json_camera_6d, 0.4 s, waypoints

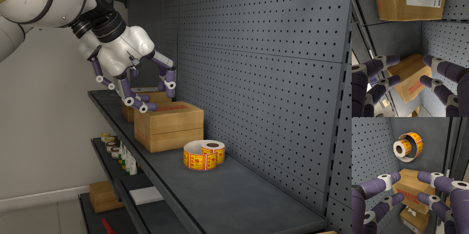R -60 -66 1006, 43 64 63, -80 60 -6, 39, tips 29 -35 233, 29 29 232, -29 29 232, -29 -29 232. L -204 -155 1358, 62 75 21, 76 -65 5, 55, tips 29 42 234, 29 -38 233, -29 -38 233, -29 38 233. Camera 425, 0 -97 -26
{"right": {"position": [-0.060, -0.066, 1.006], "rotation": [0.418, 0.478, -0.773, -0.798, 0.599, -0.060], "gripper": 0.039, "thumb": [0.029, -0.035, 0.233], "index": [0.029, 0.029, 0.232], "middle": [-0.029, 0.029, 0.232], "ring": [-0.029, -0.029, 0.232]}, "left": {"position": [-0.204, -0.155, 1.358], "rotation": [-0.180, -0.129, 0.975, 0.762, -0.645, 0.055], "gripper": 0.055, "thumb": [0.029, 0.042, 0.234], "index": [0.029, -0.038, 0.233], "middle": [-0.029, -0.038, 0.233], "ring": [-0.029, 0.038, 0.233]}}

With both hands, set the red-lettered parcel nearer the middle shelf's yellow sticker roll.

{"right": {"position": [-0.026, -0.055, 1.020], "rotation": [0.571, 0.424, -0.703, -0.699, 0.700, -0.146], "gripper": 0.052, "thumb": [0.029, -0.039, 0.234], "index": [0.029, 0.039, 0.234], "middle": [-0.029, 0.039, 0.234], "ring": [-0.029, -0.039, 0.234]}, "left": {"position": [-0.187, -0.147, 1.347], "rotation": [-0.293, -0.057, 0.954, 0.741, -0.644, 0.189], "gripper": 0.062, "thumb": [0.029, 0.044, 0.234], "index": [0.029, -0.044, 0.235], "middle": [-0.029, -0.044, 0.235], "ring": [-0.029, 0.043, 0.235]}}
